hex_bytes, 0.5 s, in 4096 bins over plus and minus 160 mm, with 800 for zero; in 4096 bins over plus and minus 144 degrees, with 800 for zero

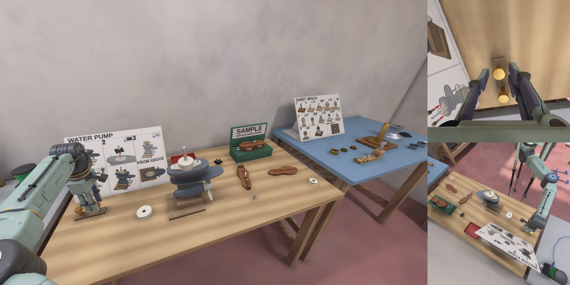R -489 536 444, 0 100 0, 15 0 -99, 40. Base. Head -14 29. Camera 1374, 0 49 87, 100 0 0

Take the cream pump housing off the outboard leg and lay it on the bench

80080080A8008008005EE800800800800800
